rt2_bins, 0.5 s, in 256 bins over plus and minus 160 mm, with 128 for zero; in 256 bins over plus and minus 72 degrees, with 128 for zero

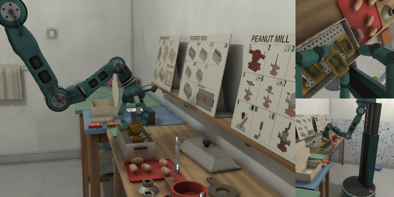R 416 -279 932, -30 -43 -85, -95 14 26, 59, tips 0 -37 152, 32 19 152, -34 20 152. Base. Camera -483 -1101 1259, 75 64 -19, 65 -76 0

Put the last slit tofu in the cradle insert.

0 127 128 118 128 128 125 159 128 128 128 128 128 128 128 128 128 128 128 128
